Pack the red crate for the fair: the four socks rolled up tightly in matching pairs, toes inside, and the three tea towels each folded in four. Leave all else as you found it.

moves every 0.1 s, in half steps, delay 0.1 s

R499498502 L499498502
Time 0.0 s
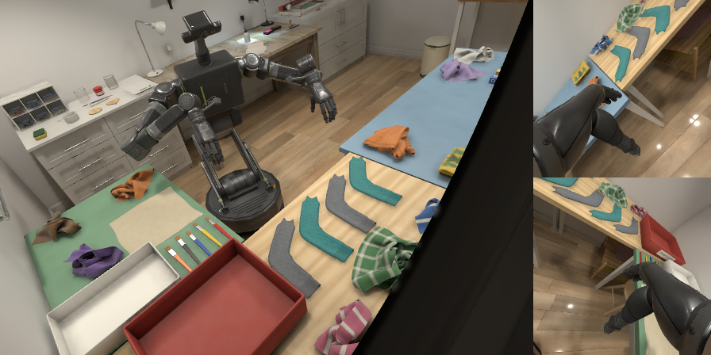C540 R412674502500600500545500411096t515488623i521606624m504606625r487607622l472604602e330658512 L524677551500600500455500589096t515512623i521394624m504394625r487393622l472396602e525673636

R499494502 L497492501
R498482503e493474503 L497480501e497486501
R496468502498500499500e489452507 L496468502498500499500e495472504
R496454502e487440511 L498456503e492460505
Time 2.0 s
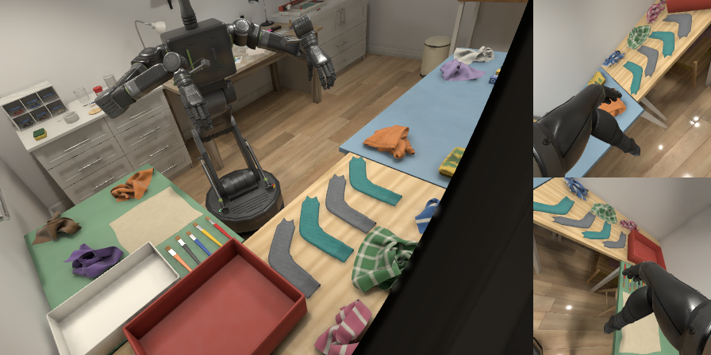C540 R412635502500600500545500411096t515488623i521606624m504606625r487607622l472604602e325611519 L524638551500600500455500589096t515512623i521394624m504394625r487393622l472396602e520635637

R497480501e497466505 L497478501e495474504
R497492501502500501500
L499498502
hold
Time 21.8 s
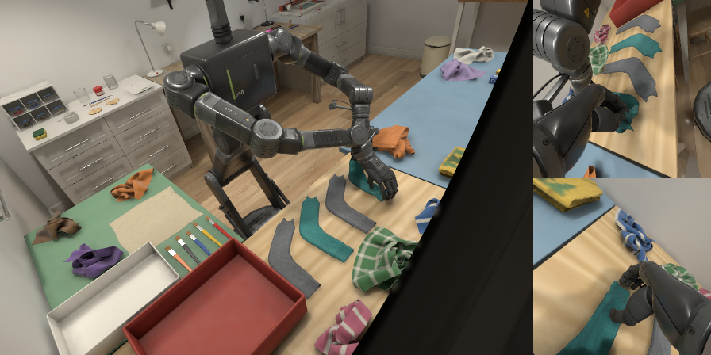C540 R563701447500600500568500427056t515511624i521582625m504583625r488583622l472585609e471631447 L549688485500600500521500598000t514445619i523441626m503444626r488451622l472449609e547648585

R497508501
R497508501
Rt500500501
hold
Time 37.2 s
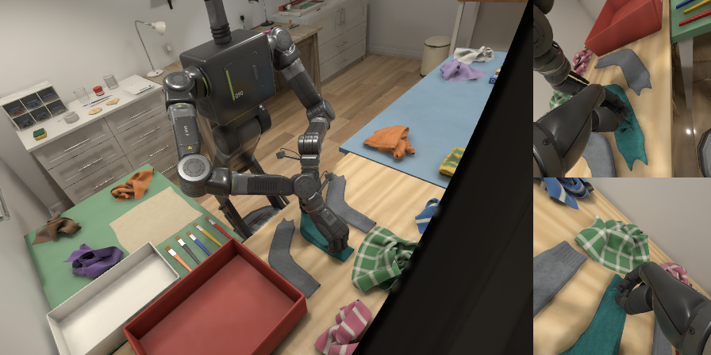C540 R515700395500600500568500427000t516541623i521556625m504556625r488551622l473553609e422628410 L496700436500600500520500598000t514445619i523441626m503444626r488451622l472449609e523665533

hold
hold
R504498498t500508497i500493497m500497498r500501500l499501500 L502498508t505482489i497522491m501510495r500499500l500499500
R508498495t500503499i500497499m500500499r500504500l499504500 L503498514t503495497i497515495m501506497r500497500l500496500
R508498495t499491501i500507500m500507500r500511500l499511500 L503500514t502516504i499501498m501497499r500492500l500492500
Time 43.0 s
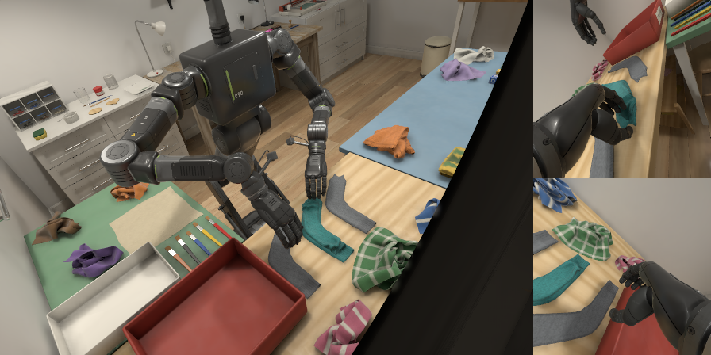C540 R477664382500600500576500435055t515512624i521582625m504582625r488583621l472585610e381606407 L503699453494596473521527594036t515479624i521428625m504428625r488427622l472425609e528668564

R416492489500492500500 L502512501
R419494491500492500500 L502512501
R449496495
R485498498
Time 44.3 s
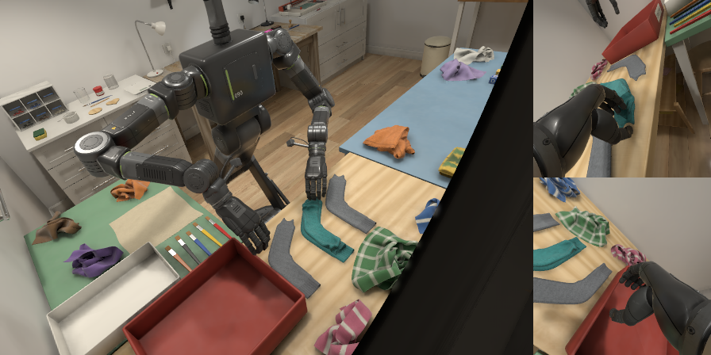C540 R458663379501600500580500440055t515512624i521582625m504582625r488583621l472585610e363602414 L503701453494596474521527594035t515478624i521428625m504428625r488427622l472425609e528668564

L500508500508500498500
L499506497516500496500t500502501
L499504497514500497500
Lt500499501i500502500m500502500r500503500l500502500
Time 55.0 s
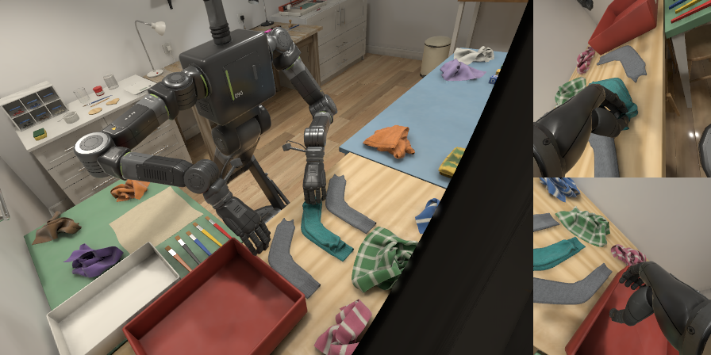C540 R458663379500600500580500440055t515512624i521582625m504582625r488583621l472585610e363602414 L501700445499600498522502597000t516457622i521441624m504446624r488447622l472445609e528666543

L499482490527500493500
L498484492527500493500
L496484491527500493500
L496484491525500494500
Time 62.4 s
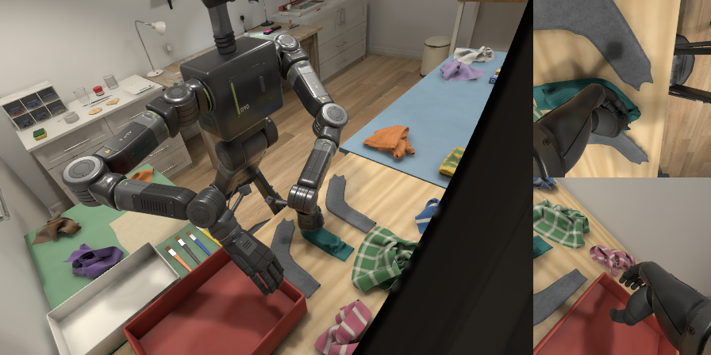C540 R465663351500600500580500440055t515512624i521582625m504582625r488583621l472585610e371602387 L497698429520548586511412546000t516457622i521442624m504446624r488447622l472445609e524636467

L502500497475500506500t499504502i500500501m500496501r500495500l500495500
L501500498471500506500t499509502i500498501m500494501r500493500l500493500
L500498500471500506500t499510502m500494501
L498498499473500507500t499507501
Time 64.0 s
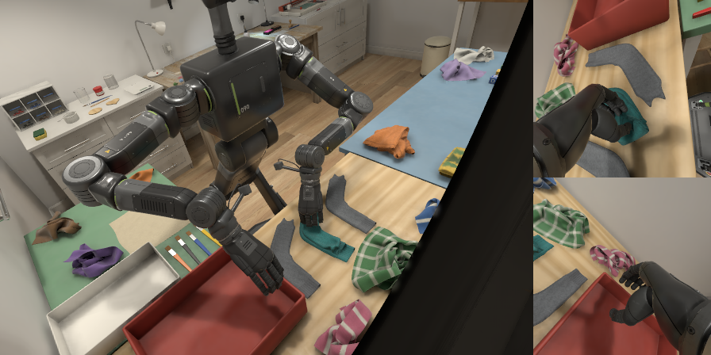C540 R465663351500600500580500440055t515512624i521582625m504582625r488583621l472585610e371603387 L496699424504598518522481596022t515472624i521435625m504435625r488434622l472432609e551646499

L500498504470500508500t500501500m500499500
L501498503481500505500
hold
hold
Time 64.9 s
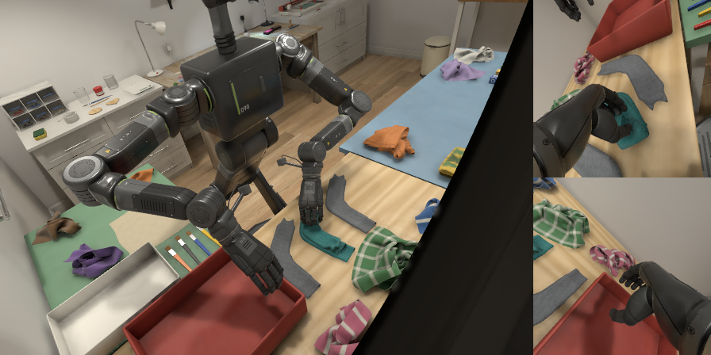C540 R465663351500600500580500440055t515512624i521582625m504582625r488583621l472585610e371603387 L496699424499600498523502597025t515473624i521433625m504433625r488433622l472431609e553650510

hold
hold
hold
L501500505489500503500t500498500i500502500m500502500r500502500l500502500
L503500511478500505500t500494499m500501500r500506500l500506500
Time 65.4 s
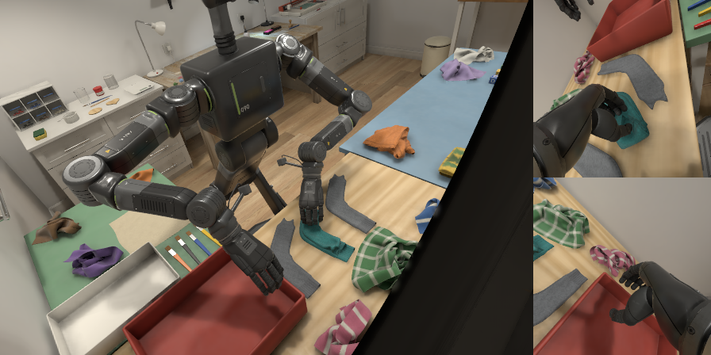C540 R465663351500600500580500440055t515512624i521582625m504582625r488583621l472585610e371603387 L496699424499600498523502597025t515473625i521433625m504433625r488433622l472431609e553650510

L503500514473498507500t500496499m500502500r500502500l500502500
L503500514475498506500i499500500r500504500l500504500
L501502510492500502500t500495499i500502500r500503500l500503500
L501502503508502498500t500500501m500502500r500503500l500502500
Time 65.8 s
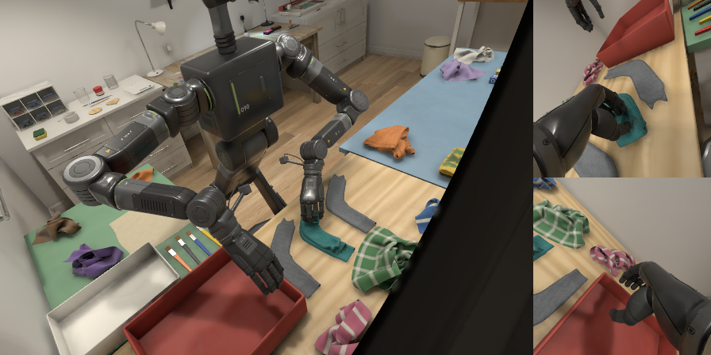C540 R465663351500600500580500440055t515512624i521582625m504582625r488583621l472585610e371603387 L497699426496598481522519596018t515469624i521435625m504435625r488436622l472434609e553654520

L501502498517500494500t500500501i500504500m500504500l500501500
L501502498522500495500t501500500i500501500m500502500r500502500l500503500
L500500500526500495500t500494498i500504499m500503499r500503500l500504500e503476448
L500496500532500494500t500504500i500499500m500499500r500497500l500497500
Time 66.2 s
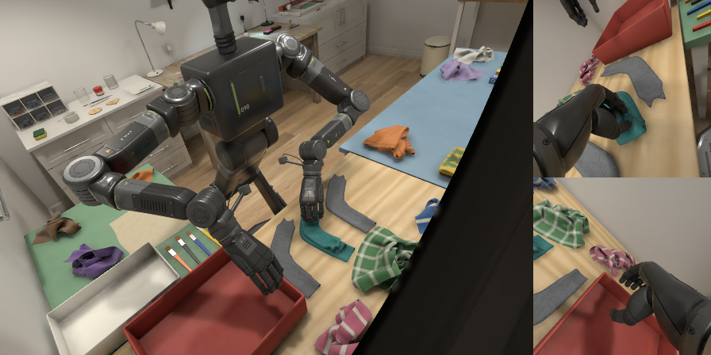C540 R465663351501600500580500440055t515512624i521582625m504582625r488583621l472585610e371603387 L497700426498600492522508597013t515466624i521438625m504438625r488440622l472437609e553652515

L501494498536500491500
L499494497537500492500t500509502i500497501m500497501r500495500l501494500
L499494497537500492500t500507501m500498500r500497500
L501494498536500491500i500498500m500497500r500497500l500498500
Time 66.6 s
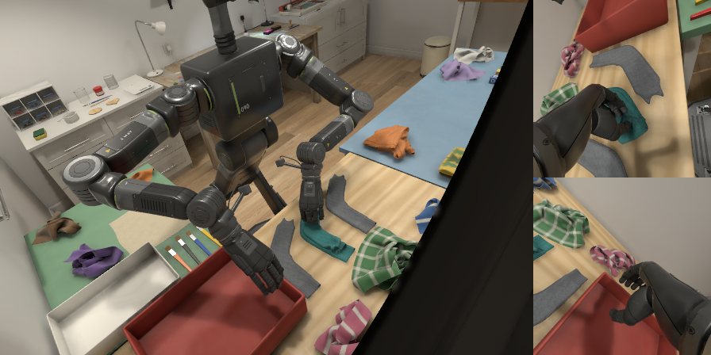C540 R465663351500600500580500440055t515512624i521582625m504582625r488583621l472585610e371602387 L497699426504598517522482596017t515469624i521437625m504437625r488437622l472435609e552646501

L501494498536500491500t500501500
L498494499533500492500i500497500m500498500r500498500l500498500
L501494503t500501500i500497500m500497500r500497500l500497500
L502496508500500500500i500497500
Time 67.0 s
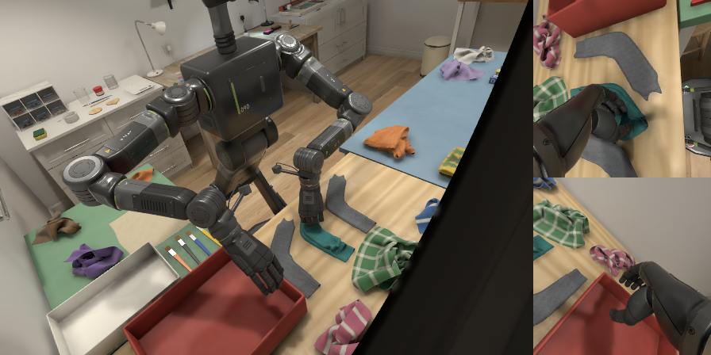C540 R465663351500600500580500440055t515512624i521582625m504582625r488583621l472585610e371602387 L497698427510590542520457588023t515473625i521435625m504435625r488434622l472432609e548642489

L503496511492500502500t500504500i500496500m500496500r500496500l500496500
L502496513490500501500t500502500i500498500m500498500r500498500l500498500
L503496511490500501500t500505500i500495500m500495500r500495500l500495500
L501498510491500504500t500502500i500498500m500498500r500498500l500498500
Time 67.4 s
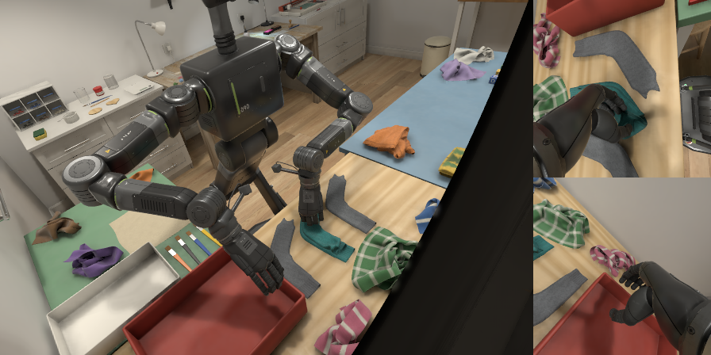C540 R465663351500600500580500440055t515512624i521582625m504582625r488583621l472585610e371602387 L497698428509591540520459589029t515475625i521431625m504431625r488430622l472429609e549642491

L501498510491500504500t500506500i500495500m500495500r500495500l500494500
L501498510489500503500t500502500i500499500m500499500r500499500l500498500
L503498511485500502500t500506500i500495500m500495500r500495500l500495500
L503500511481500505500t500502500i500498500m500499500r500499500l500499500
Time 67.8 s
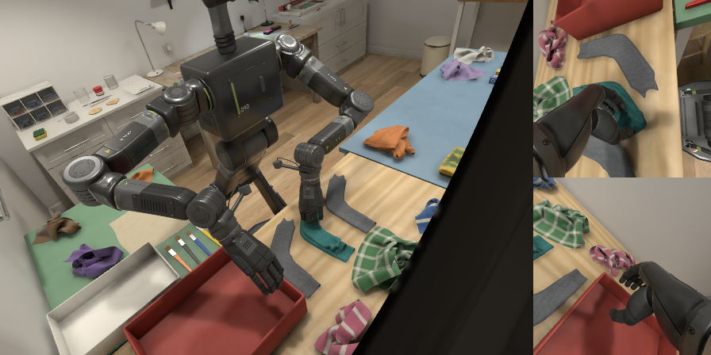C540 R465663351500600500580500440055t515512624i521582625m504582625r488583621l472585610e371602387 L497698430508594533521466592038t515480625i521427625m504426625r488426622l472424609e551643495

L504502512481500505500t500505500i500495500m500495500r500495500l500495500
L503502511479500504500t500501500i500499500m500499500r500498500l500499500
L502504513478500505500t500505500i500495500m500495500r500495500l500495500
L502504513478500505500t500502500i500498500m500498500r500498500l500499500
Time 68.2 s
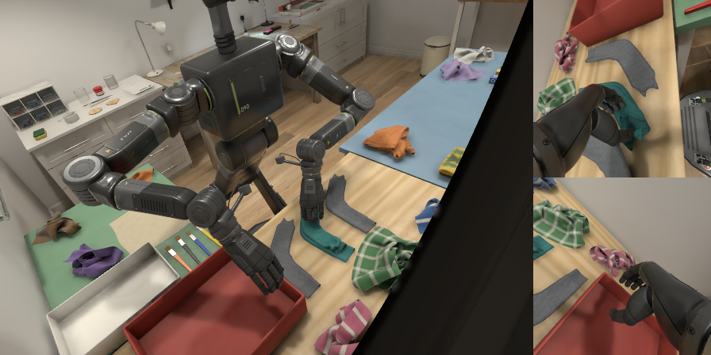C540 R465663351500600500580500440055t515512624i521582625m504582625r488583621l472585610e371602387 L498698431505598519522480595046t515484625i521423625m504423625r487422622l472420609e554645504

L504504509478500505500t500503500i500497500m500497500r500498500l500497500e510508541
L501504505478500505500i500499500m500499500l500499500
L501506505477500507500l500499500
L501506505475500506500
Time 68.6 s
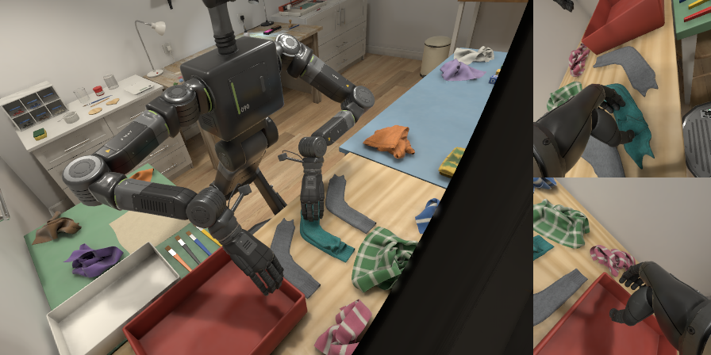C540 R465663351500600500580500440055t515512624i521582625m504582625r488583621l472585610e371603387 L498700432501600503522496597051t515486625i521420625m504420625r487420622l472417609e556648513

L502506508476500504500i500501500l500501500
L500506507478500505500
L500504504486500503500
L501502503495500501500t501499500
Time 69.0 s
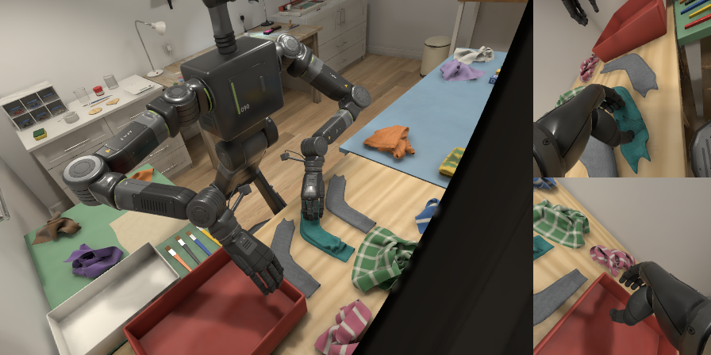C540 R465663351501600500580500440055t515512624i521582625m504582625r488583621l472585610e371602387 L498701432497599486522514596051t514487624i521420626m504420625r487420622l472418609e555651523

L502504501
hold
Lt502499500
L502500501
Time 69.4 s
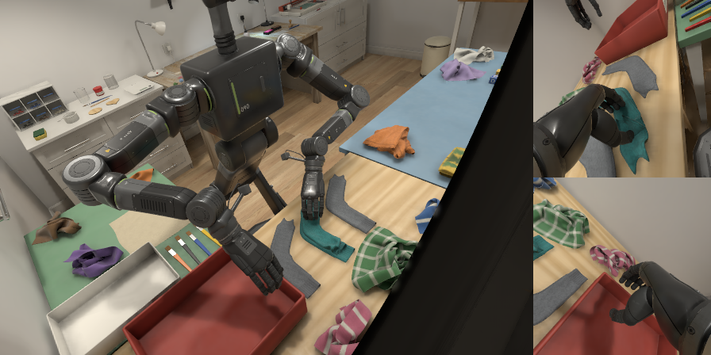C540 R465663351501600500580500440055t515512624i521582625m504582625r488583621l472585610e371602387 L498701432496599484522516596051t514486624i521421626m504420625r487420622l472418609e555652525

L502494501
L502488504503500499500
L502484504
L502484504503500499500
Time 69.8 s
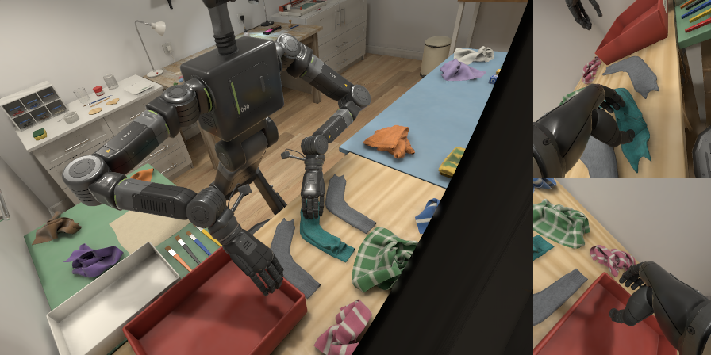C540 R465663351500600500580500440055t515512624i521582625m504582625r488583621l472585610e371602387 L498699433497599485522515596050t516486624i521421626m504420625r487420622l472418609e556651524

L500484504503500499500t499500500i500501500m500501500r500501500l500499500
L503486511503500499500t499497500i500502500r500505500l500505500
L505490522503500499500t500492499i500504499m500502499r500503500l500502500
L509494531504500498500t500498500i500501500m500501500r500501500
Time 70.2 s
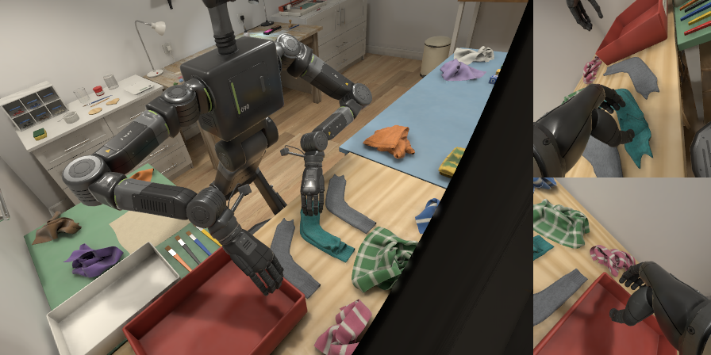C540 R465663351500600500580500440055t515512624i521582625m504582625r488583621l472585610e371602387 L498696434497599487522513597048t515485624i521422626m504420625r487422622l472420610e557650524

L507496535505500499500t500494500i500504500m500503500r500500499l501500500
L508496533t500501500i500500501m500500501
L506494532504500500500t500502500m500502500r500501500l500501500
L506494525t500503500i500499500
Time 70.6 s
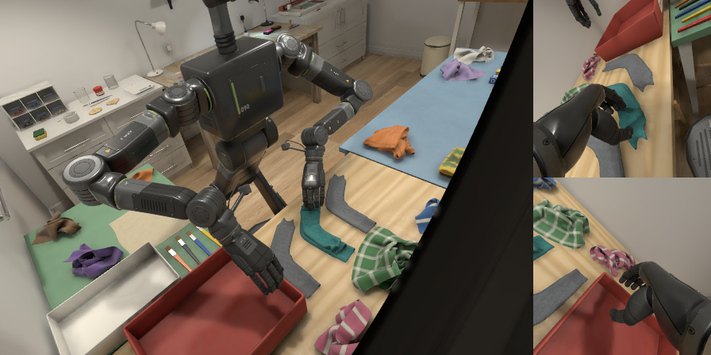C540 R465663351500600500580500440055t515512624i521582625m504582625r488583621l472585610e371602387 L500696441498599490522510597042t515480624i521424626m504422626r487423621l473421610e559648528

L503498511503500499500
hold
hold
L502498501
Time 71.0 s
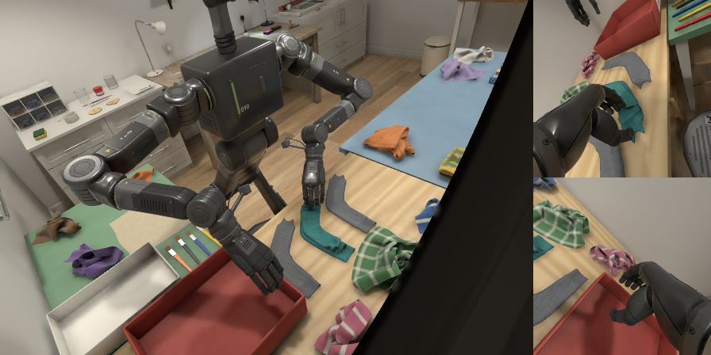C540 R465663351501600500580500440055t515512624i521582625m504582625r488583621l472585610e371602387 L500695443498600492522508597044t515482624i521424626m504423625r487423622l472421610e559647530

hold
hold
L502496501
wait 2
Li500501500r500501500l500499500
L502502504t500498500r500505500l500505500
L503504507503500499500t500494500i500504500m500502500r500506500l500506500
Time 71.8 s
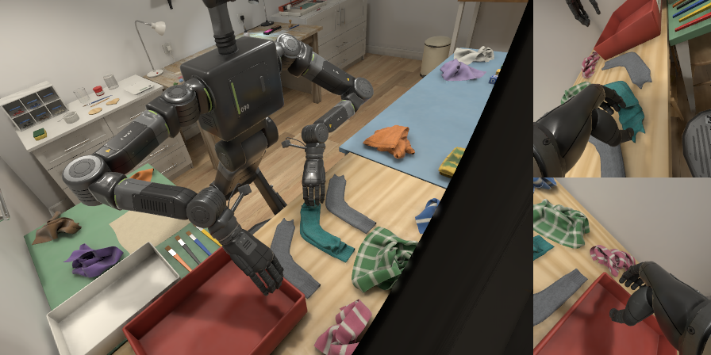C540 R465663351500600500580500440055t515512624i521582625m504582625r488583621l472585610e371602387 L501695443498600492522508597044t515482624i521424626m504423625r487424622l472421610e559647530

L504504509505500499500t500496500i500504500m500505500r500503500l500503500
L502504508505500499500t500497500i500503500m500502500r500503500l500503500
L502504508505500499500i500502500m500502500
L502504508m500501500r500503500l500503500
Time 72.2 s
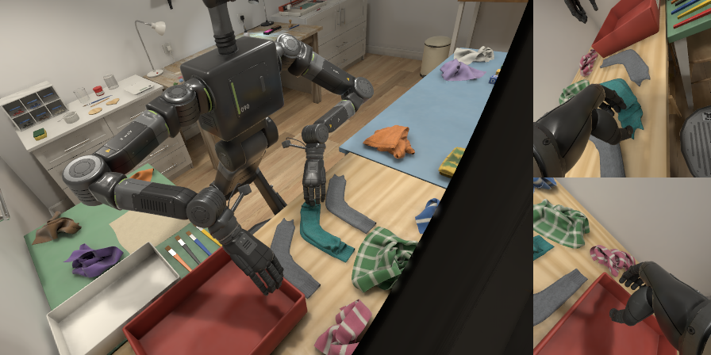C540 R465663351500600500580500440055t515512624i521582625m504582625r488583621l472585610e371602387 L501696444499600495522505597036t515478624i521428625m504427625r487429622l472426610e560647530

L501508505t500496499i500503499m500502499r500504500l500504500
L501516503t500499500i500502500m500502500r500501500l500501500
L501518503497500501500t500499500m500501500r500502500l500502500e499502506
L501518503t500494499i500503500m500501500l500502500
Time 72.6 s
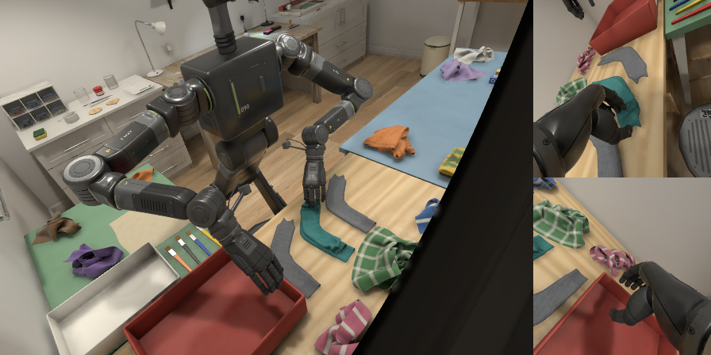C540 R465663351500600500580500440055t515512624i521582625m504582625r488583621l472585610e371602387 L501698445499600496522504597031t515476624i521431625m504428625r487433622l472430610e559647530

L502518501496500502500t500501500i499500500m500499500r500499500l500499500
L501518503495500501500t500496500i500503500m500502500r500502500l501503500
L502512504t500502501i500499500r500498500l501498500
L502510504497500501500t500498500i500501500m500500501r500503500l500503500
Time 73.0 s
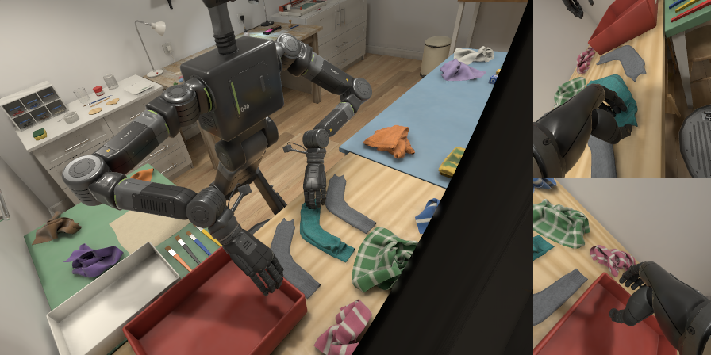C540 R465663351500600500580500440055t515512624i521582625m504582625r488583621l472585610e371602387 L501702445498600493522507597028t515475624i520433625m504429625r487433622l472430610e559648532

L502510501495500501500t500493499i500504500m500501500r500503500l500503500
L502510501495500501500t500496500i500503500m500504500r500503500l500503500
L502510501495500501500i500502501
L502510501495500501500t500499501i500503501m500504501r500502500l500502500
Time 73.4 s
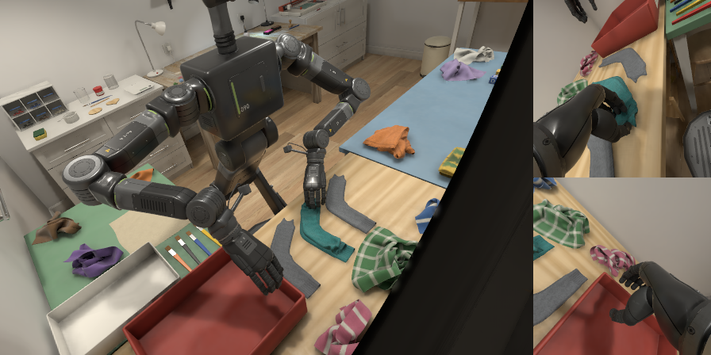C540 R465663351501600500580500440055t515512624i521582625m504582625r488583621l472585610e371602387 L501702444497599488523512597021t515470624i521436625m504432625r488436622l472434610e558649535

L503510499495500501500m500504501
L501510498495498501500t500497500i500503500m500504500r500503500l500503500
L502512497495498501500t500498499m500501499r500505500l500505500
Lt500492498i500504499m500501499r500506500l500506500
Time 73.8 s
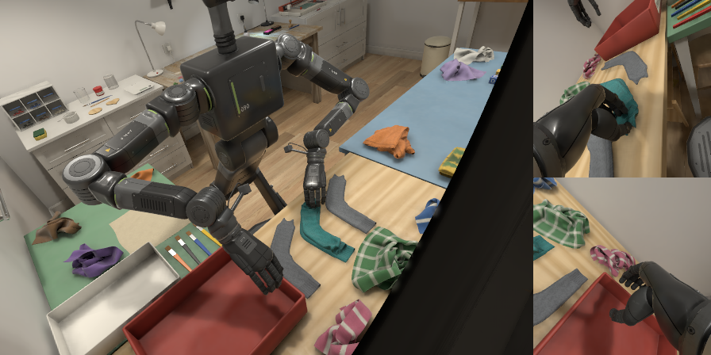C540 R465663351501600500580500440055t515512624i521582625m504582625r488583621l472585610e371602387 L501702444496599483522517596018t515471625i520439626m504437626r488438622l472436610e557650537

Lt501489497i500506498m500502499
Lt501487497i500507498m500503500
L502508501500500500500
Lm500501500
